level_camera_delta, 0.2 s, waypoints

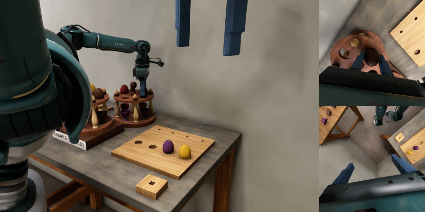R 66 36 390, 0 100 0, -44 0 90, 110. L -78 338 1174, 0 100 0, -7 0 -100, 41. Base. Camera 492, 0 33 94, 100 1 0

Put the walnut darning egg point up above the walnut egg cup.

R500500500 L500508500500500500492 B500500500
